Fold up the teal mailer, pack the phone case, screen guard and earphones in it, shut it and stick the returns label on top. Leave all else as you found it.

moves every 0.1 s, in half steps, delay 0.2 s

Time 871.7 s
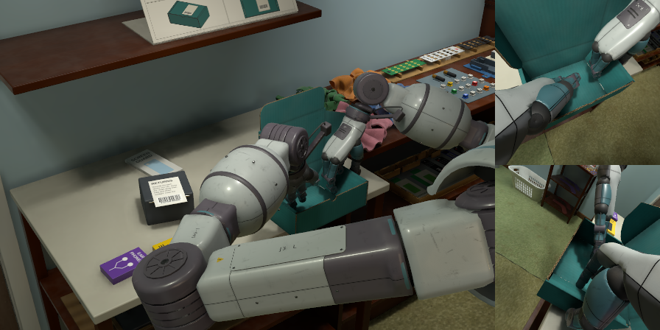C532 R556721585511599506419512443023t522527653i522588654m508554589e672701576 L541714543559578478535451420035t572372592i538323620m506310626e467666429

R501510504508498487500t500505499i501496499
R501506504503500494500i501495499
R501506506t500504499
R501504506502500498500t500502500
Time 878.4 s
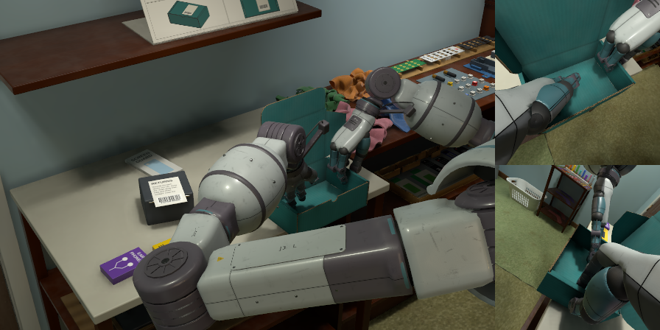C532 R559717588494600495419492442000t522546652i525570654m509554589e679703573 L540714544559577477534450420035t572372592i538323620m506311626e468666430

R503504504488500516500t503531486i505467483m500500496
R501504504491500511500m500500496
R499504504495500507500t504529487
Rm500500496 Lm488526521
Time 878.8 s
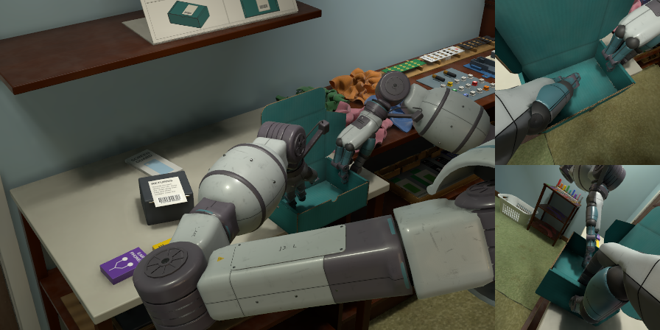C532 R559717589482597487421478443000t522548651i525571654m509555584e682707570 L540714544559577477534450420035t572372592i538323620m506311626e468666430

hold
hold
R498512502t503527489i505469485m500501498
R496522501t502521492i504475489
R496530501t502517494i503478491
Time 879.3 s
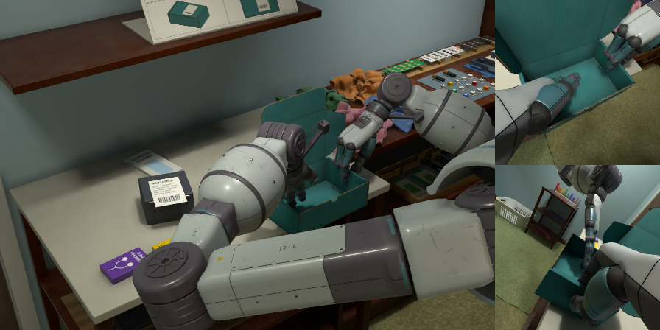C532 R559717589481597486421476444000t523548651i525571654m509555580e682707569 L540714544559577477534450420035t572372592i538323620m506311626e468666430

R498536500t501516494i502481492
R498542498t500514495i500482493
R496540501t501512496i503483494
R496536501t501511497i502484495 Lm489525521
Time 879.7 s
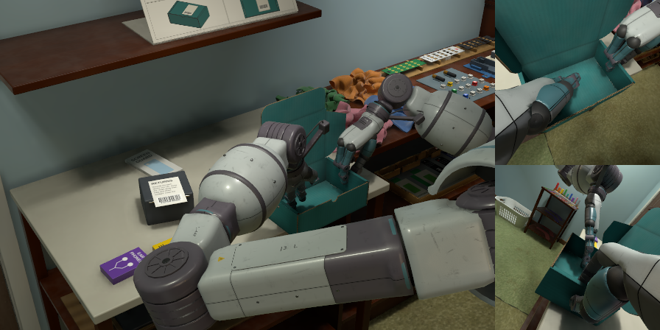C532 R559718589480597486421476444000t522549651i525572654m509556578e683708569 L540714544559577477534450421035t572372592i538323620m506311626e468666430

Rt501510497i502485495
hold
Rt501510497i502486495
hold
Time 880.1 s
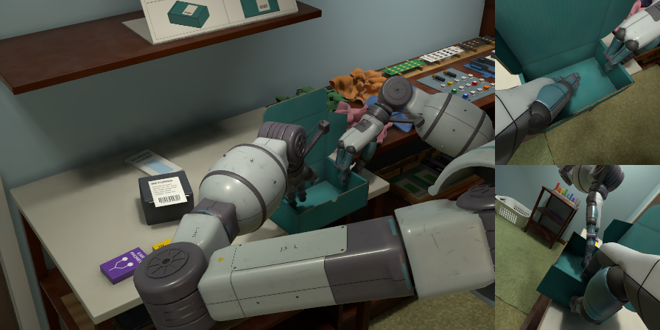C532 R559719589479597486421475444000t522548651i524572654m509556578e683709568 L540714543559577477534450421035t572372592i538323620m506310626e468666430

Ri502487495
Rt501514496i502483494m500500502 L505528491
R496524501t503525490i505472488m500499502 L503518495480500489500
R496516501t504531486i507467484 L504508501485500492500
R494510501t504531485i507466483 L501496504485498492500m490523518
R490504503m500500501 L497486505484498490500m493516511
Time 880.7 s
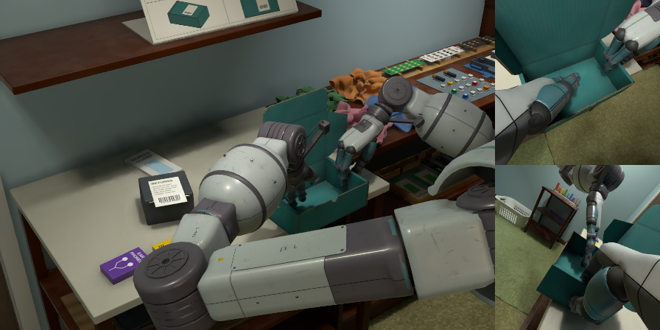C532 R559719589480597486421475444000t522548651i524571654m509556578e683709568 L540713544558578477534451420032t572372592i538323620m503316632e468666430

R477502509 L492488503m494510506
R463502513500502498500 L487494506m499500500
R460504516 L475498511494498497500m504492495
R460504516500502500500 L468500517m506489493
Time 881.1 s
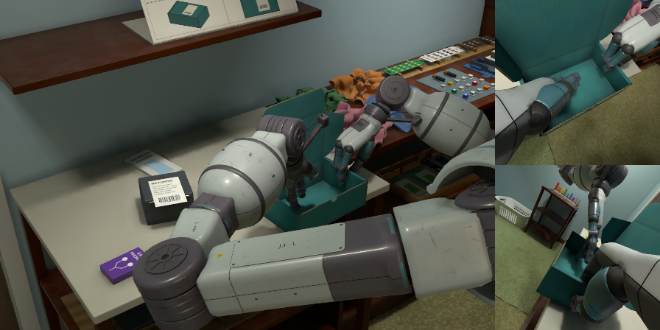C532 R556719590480597486421476444000t521548651i524571654m509556579e679708570 L539710544560576474534447422023t572372592i538323620m494334645e467665432

R460504516500504500500 L463500521498498498500m508488490
R460504516 L459500522500498498500m507486487
R458504516 L457500522m506489489e499492504
R462504515500502500500 L458500520500498500500m503491492e499490506
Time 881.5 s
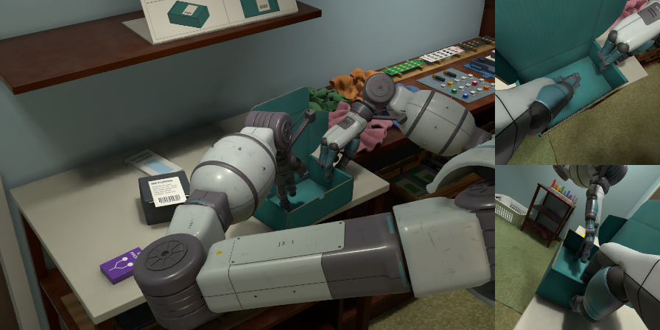C532 R548719593480597487420476445000t521548651i524571654m509556579e672707571 L533710548561574474534445424029t572372592i538323620m500323638e468665433

R477504509 L476500513
R492504503 L493502505
Lm500499498
Lm500498497
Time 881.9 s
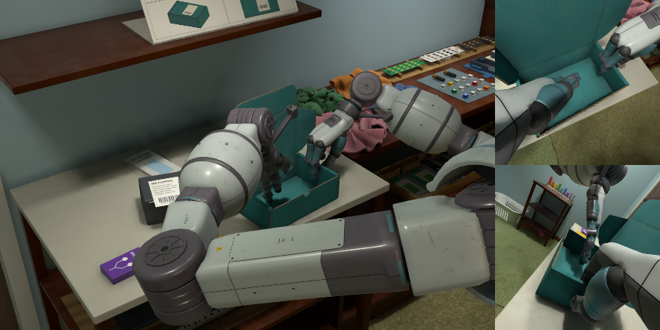C532 R541719596480597487419476446000t521548651i524571654m509556579e665705572 L526710552562574474535444424035t572372592i538323620m506310626e467663434

hold
Lm500498497
L500500500
L500498498
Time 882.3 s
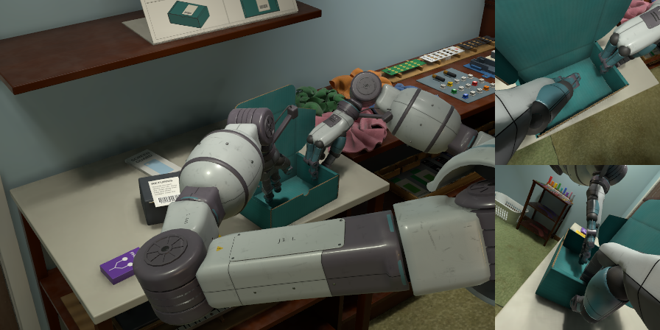C532 R541719596480597487419476446000t521548651i524571654m509556579e665706572 L526710552562574474535445424034t572372592i538323620m506311628e467663434

hold
Rt507531485 Lm500497496
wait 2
R502504498498512500500 L500510502504498501500
R504504497498522500500t506529487i506469485 L498516502507498505500
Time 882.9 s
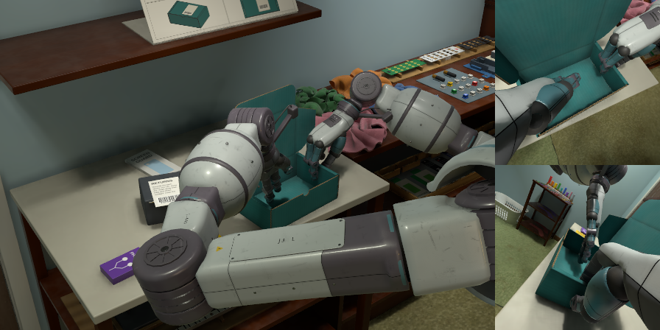C532 R541719596480597487419476446000t521548651i524571654m509556579e665706572 L526710551562574474535445424033t572372592i538323620m506313630e467663434

R504504497500518500500t505523491i504475489m500500499 L500520500502498502500
Rt504515495i503483494 L500522498
Rt500505499i498493498m500500499 L499522496495500497500
R500504500t498500500i489502500m500500501 L499520494493500495500
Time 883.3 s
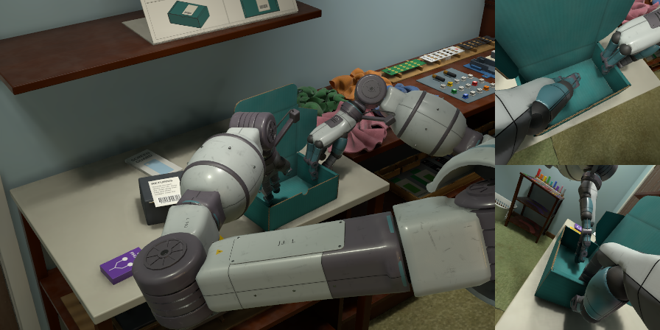C532 R541719596479597490414476455000t523548652i535569654m509556579e669708570 L526713552561576477537447423033t572372592i538323620m506313630e468665433

R498500502500496498500i496501500m500500501 L501522496491500491500
R495496505501492496500 L502522498489502491500m496498496
R490488503503488494500i499499499 L502522498m494498496
R490480503505486491500t501501499i499500499 Lm494498495
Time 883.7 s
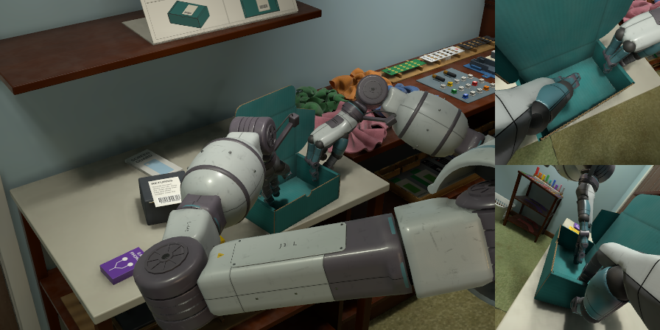C532 R541719595480597489414477454000t520546652i526573655m509556579e667706571 L525714551562576478537448423034t572372592i538323620m511312628e468665432

R492468503505488489500t500498499i498504499 Lm493498495
R494458503505494491500t501499499i499503500m500500502 L500520500486502490500m492499496
R496454503503498492500t501495499i499505500 Lm491501498
R503454504503500494500t501494500m500501504
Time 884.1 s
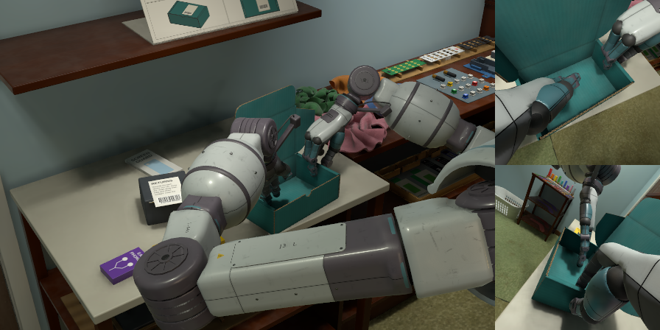C532 R540713596487599491417484446001t520544652i524574654m509556579e662700576 L526714551561576478537448423036t572372592i538323620m511308621e468665432

R519460518503500495500t500491501i499507500m500499507 Lm490504503
R543472532t500495502i499505501m500500506 Lm490505506
R567480549498500500500t500493502i499507501m500497506 Lm490506508
R583484559t500496501m500498505 Lm490506509
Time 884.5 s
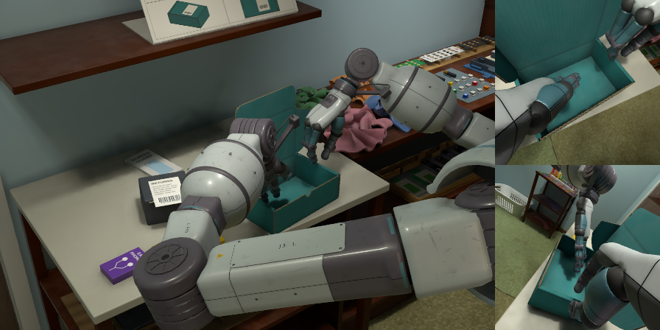C532 R543704598491599494417489445011t521537652i523580654m509556585e663695579 L525715551561576478537448423037t572372592i538323620m509305615e468666432

R583488571498500502500t500494500i499506500m500499505 Lm490507510
R573492579498500500500t500499500i500500499 Lm490508511
R557500591499502496500t501497500i500502500m500501502 Lm490508511
R542504601503502494500 Lm490509511
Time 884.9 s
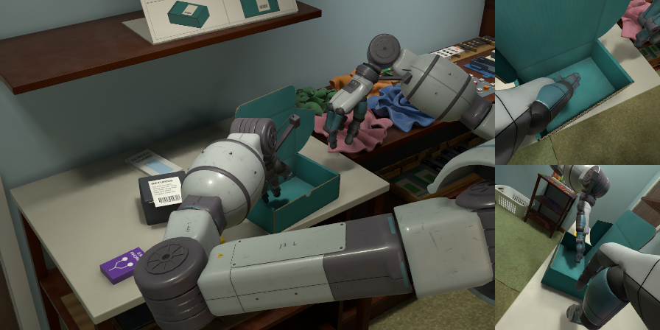C532 R559700609489599494417487445017t521532653i522586655m509554591e673693580 L526714551561576478537448423038t572372592i538323620m507305617e468666432

R529508605505502491500t500495500i499505500 Lm490509511
R521510608505504491500t500498500i500502500
R519510608507504491500t500496500i499504500 Lm490510512
R518510600507502491500t500494500i499506500 Lm490512513
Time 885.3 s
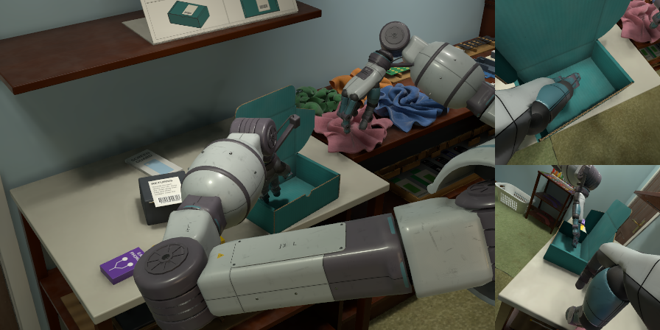C532 R570701632493600494416491446024t521528653i522589655m509555592e671684586 L526714551561576478537449422037t572372592i538323620m507306619e468666432

R509506563505502493500t500491500i499509500 Lm491513515
R499502524t500491500i500508500 Lm491514515
Ri500504500 Lm491515516
R498502500 Lm491516516
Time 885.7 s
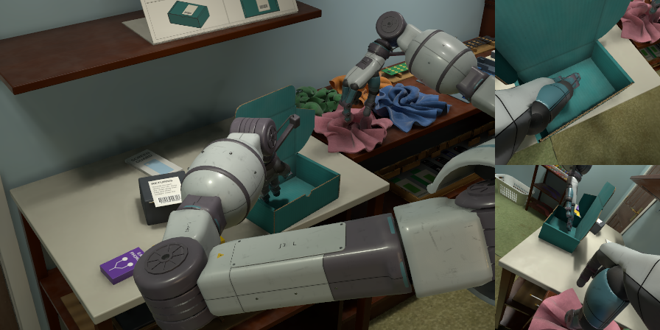C532 R573702649497600497415496448034t521521653i521597655m509555592e666677589 L525714552560577478537449422037t572372592i538323620m506307622e468665432

Lm491516516
Lm491516516
hold
hold
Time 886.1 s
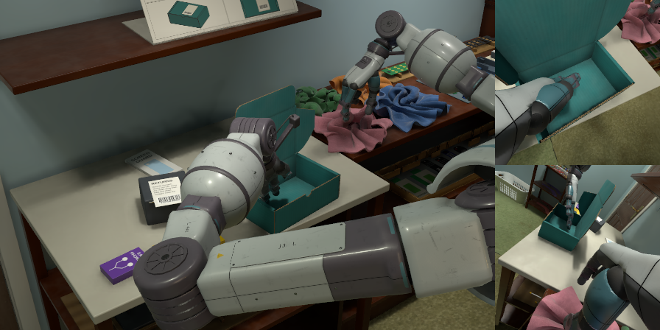C532 R573702649497600498415497448040t521517653i521599655m509555592e666677589 L525714552560577479537450422036t572372592i538323620m506309624e468665431

hold
Lm491515514
hold
Lm491515514
Rt510505501i500508500m499500503 Lm491516514
Rt544527496i502528496m498504526
Rt565555479i508552486m497547559
Rt558578457i512560474m498613545
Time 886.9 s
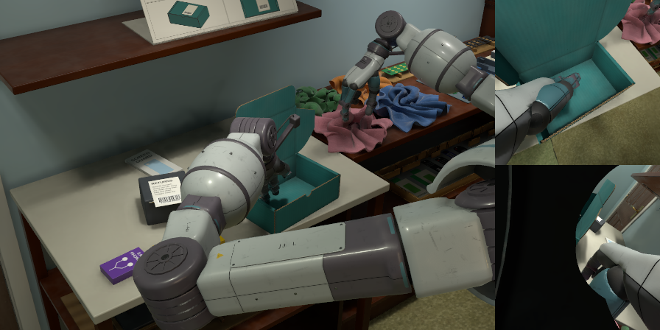C532 R573702649497600498415497448038t535522654i521608655m508554599e666677589 L525714552560577479537450422035t572372592i538323620m506310625e468665431

Rt516585443i512543476m499624511 Lm491516515
Rt488563456i509523483m500587480
Rt481534475i505511490m500531480
Rt489512491i503509491m500510490
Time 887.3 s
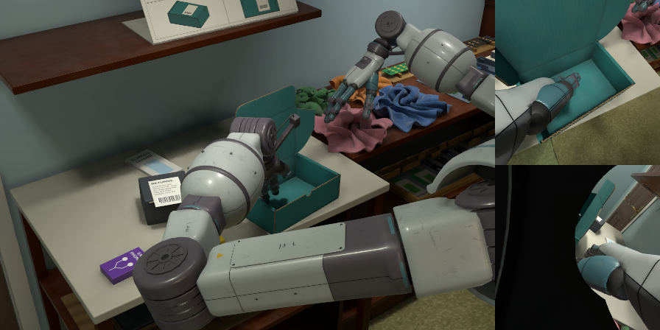C532 R573702649497600498415497448041t591606607i534666631m506669644e666677589 L525714552560577479537450422035t572372592i538323620m506311626e468665431

Rt493504499m500507492
R490504503498498502500 Lm492514513
R455514512495488509500t499501499 Lm492513513
R418524517490480514500t499500500
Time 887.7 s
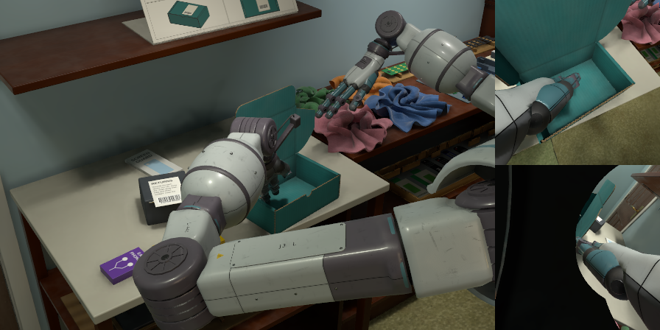C532 R573702649497600498415497448034t574627591i538676620m506688628e666677589 L525714552560577479537450422034t572372592i538323620m506312627e468665431

R404528503488480516500t501500500 Lm492513513
R415526483488486516500t499500501 Lm492512512
R446522463492494513500e477520491 Lm492512511
R477516451493498509500 Lm492509508
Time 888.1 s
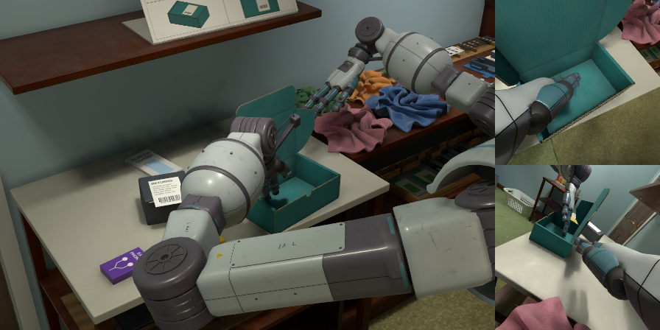C532 R555707649486598488424482438035t574628592i538677620m506689626e645672588 L525714552560577479537450422034t572372592i538323620m506312628e467665431

R513512448t501500500
R538504450499500504500 Lm492512510
R549502449t499501500 Lm492512510
R549502443t496502500
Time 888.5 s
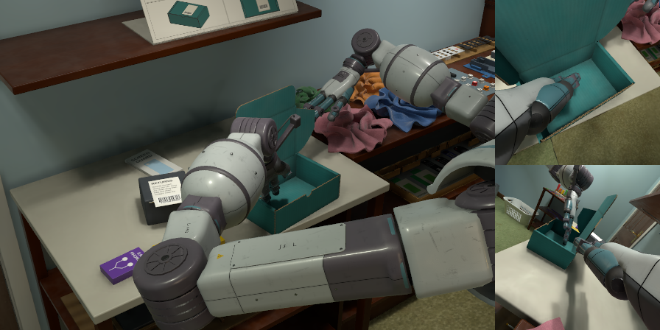C532 R556708638482597485425477438036t575627592i537677620m506689626e654683585 L525714551560577479537450422034t572372592i538323620m506311627e467665431

R539502430498504500500 Lm492511510
R525502418498510500500t498501500i502501499e581548471 Lm492512511
R504502411498518500500t498501500i503501498 Lm492510510
R484500411498524500500t499500500i504501498
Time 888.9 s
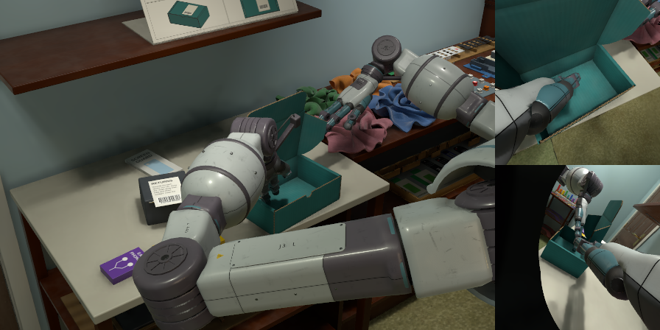C532 R564708623481597486422477441034t572628592i535677620m506689626e672694580 L525714551560577479538450422034t572372592i538323620m506312627e467665431

R465502420498530500500i502501499 Lm493510509
R451504434498534500500t502499500 Lm493510509
R439504456498534500500t501500500i499500501m502502498 Lm493509509
R436504477500530502500i499499501m501502498 Lm493510510
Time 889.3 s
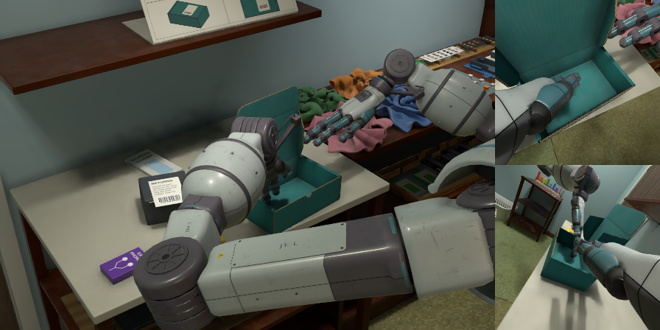C532 R558708606479597490411477461034t572628592i539678618m506688627e681703573 L525714551560577479538450422034t572372592i538323620m506312627e468665431

R449502497500520502500
R475502508500512500500m499502498 Lm492509509
R525498494497504496500t501500500
R569494474493502495500 Lm492508508
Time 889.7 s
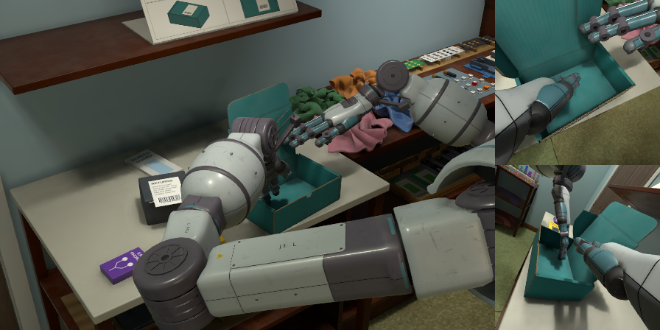C532 R549708603477597494406476476035t573628592i538677620m508689626e678705572 L525714551560577479537450422034t572372592i538323620m507312627e468665431

R583488474491502495500m498501499
R570488482490504497500m498501499 Lm492507507
R541486478491510507500
R519484463492516517500t499500500m499499501 Lm492508507
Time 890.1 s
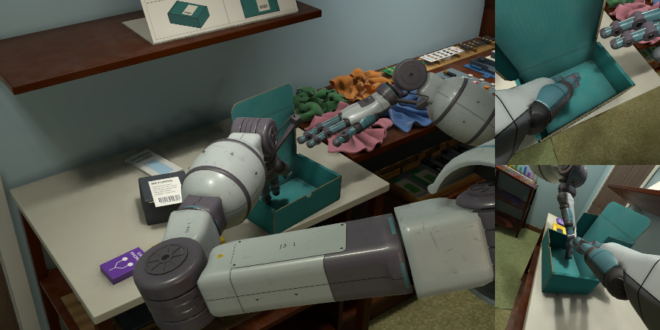C532 R564705598479597490405478480036t575627592i538677620m506691624e691705570 L525714551560577479538450422034t572372592i538323620m506311627e468665431

R508478453495520523500t498501500m500498502 Lm492507506
R499472450496522527500
R486468454498522529500
R472464459502522530500t499500500
